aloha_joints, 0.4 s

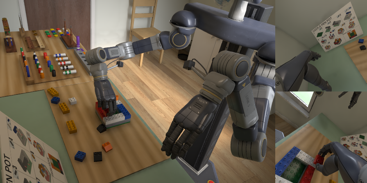R joints 54 64 -71 82 91 -82 -55, 500 -202 105, 0 1 -100, 22 98 0, 26, tips 15 27 124, 24 68 125, 6 68 125, -10 42 56, -22 42 51. L joints 20 66 -28 96 27 -116 22, 547 187 287, 0 0 -100, -100 0 0, 96, tips 15 12 123, 21 -106 124, 4 -106 125, -13 -107 122, -28 -104 102. Torso joints 514. Base. Camera 962 393 718, -61 -57 -55, -74 66 12
[0.350, 1.149, -0.481, 1.678, 0.476, -2.019, 0.388, 1.00, 0.015, 0.012, 0.123, 0.021, -0.106, 0.124, 0.004, -0.106, 0.125, -0.013, -0.107, 0.122, -0.028, -0.104, 0.102, 0.935, 1.110, -1.238, 1.434, 1.594, -1.432, -0.965, 0.27, 0.015, 0.027, 0.124, 0.024, 0.068, 0.125, 0.006, 0.068, 0.125, -0.010, 0.042, 0.056, -0.022, 0.042, 0.051, 0.514, 0.000, 0.000, 0.000]

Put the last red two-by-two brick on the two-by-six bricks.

[0.350, 1.149, -0.481, 1.678, 0.476, -2.019, 0.388, 1.00, 0.015, 0.012, 0.123, 0.021, -0.106, 0.124, 0.004, -0.106, 0.125, -0.013, -0.107, 0.122, -0.028, -0.104, 0.102, 0.953, 1.060, -1.260, 1.429, 1.559, -1.403, -0.998, 0.11, 0.018, 0.052, 0.115, 0.022, 0.055, 0.121, 0.005, 0.057, 0.121, -0.011, 0.042, 0.056, -0.021, 0.041, 0.052, 0.514, 0.000, 0.000, 0.000]
